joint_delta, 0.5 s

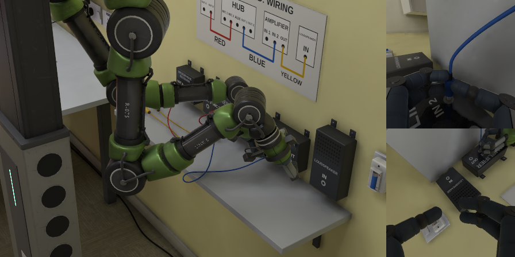R joints 42 -12 142 0 -98 -92, 410 -394 258, 72 22 -66, 23 82 53, 23, tips 0 -21 129, 12 19 131, -12 19 131. L joints -28 20 72 9 -78 -60, 564 -157 74, 12 -81 -57, 6 58 -81, 3, tips 0 9 124, 12 -10 130, -12 -13 131. Torso joints 682. Base. Camera -520 -1276 1070, 50 71 -50, 82 -57 1

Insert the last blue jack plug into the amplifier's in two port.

R497502498498500502501t500500500i500500500m500500500 L508521470502508492497t500482486i500519488m500521486 B500500500
